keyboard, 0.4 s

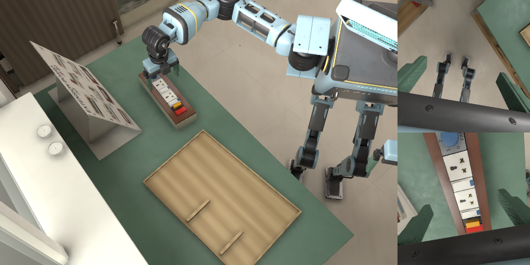R -179 1077 896, -1 100 1, 84 0 55, 103. L 487 944 441, 0 100 0, -97 0 23, 110. Base. Camera 1204, -4 85 52, 100 4 0

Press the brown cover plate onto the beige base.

R> r52 s1
